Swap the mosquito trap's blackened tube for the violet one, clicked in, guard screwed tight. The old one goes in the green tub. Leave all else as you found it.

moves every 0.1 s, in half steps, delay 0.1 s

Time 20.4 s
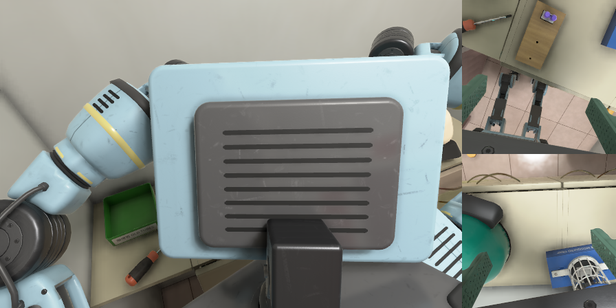C545 R570608361501600500414501449110e633572322 L478609340500600500586500551110e427572285

hold
R500494500e505506509 L500494500e497508508
R500478498e509506522 L500478498e495516519
R502462498502500500500e510494524 L502460498502500502500e498512524
R502450498e508476515 L502448498e505500521
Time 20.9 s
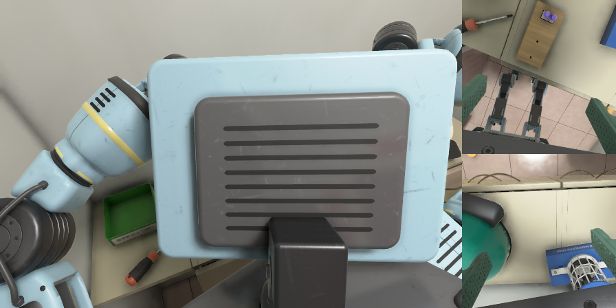C545 R570603361501600500414501449110e634572326 L478603340499600501586500551110e427574288

R500444498e503464509 L502444498e510492516
R500450498500500502500e501460504 L500452498500500500500e511488510
R500460498e502458500 L500460498e509484506
R500462500500500500500e502454500 L500464500e512482502
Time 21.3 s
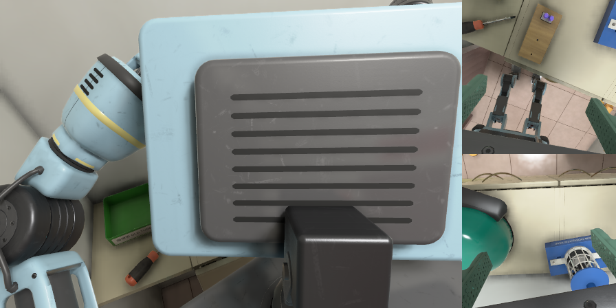C545 R571592361500600501414500449110e635563327 L478592340499600501586500551110e429571290

R497472504e500452500 L497474504498500500500e509478495
R497490506498500498500e499468504 L497494506e505486495
R497504504e497492508 L497506506498500500500
R497506504498500500500e497504506 L497508504
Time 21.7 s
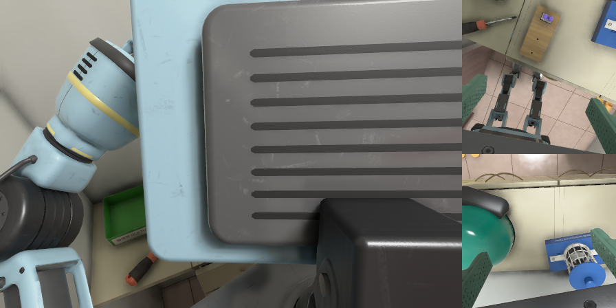C545 R570589361501600500414501449110e635556327 L478589340500600500586500551110e430568290

R500498500 L500498500
hold
hold
B499499500
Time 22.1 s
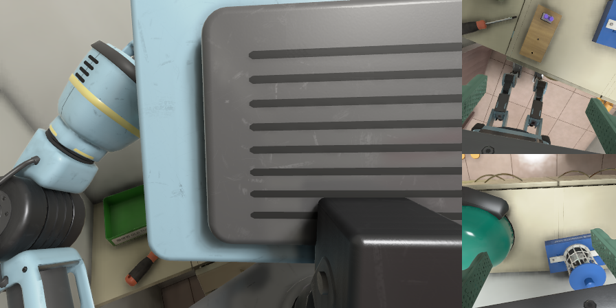C545 R570589361501600500414501449110e635557327 L478589340500600500586500551110e430568290

B498495501
B496490501
L504498501500500500500 B494484502
R506500501 B493480502
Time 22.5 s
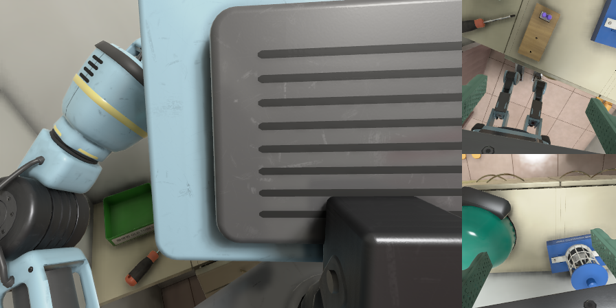C545 R574589362501600500414501449110e639557328 L481589341500600500586500551110e434568290

B491476503
L502500500 B490472503
B489469504
B488467504
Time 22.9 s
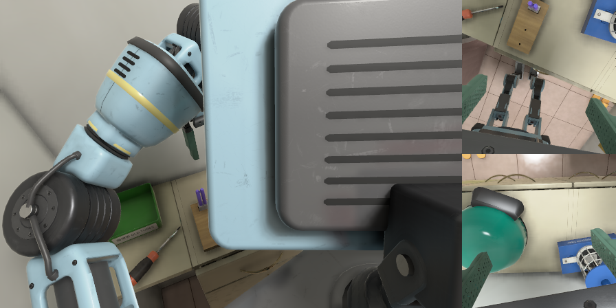C545 R585589365501600500415501448110e650557332 L493589343500600500586500552110e446568292

B487465505
B486464505
B486464504
B487465504
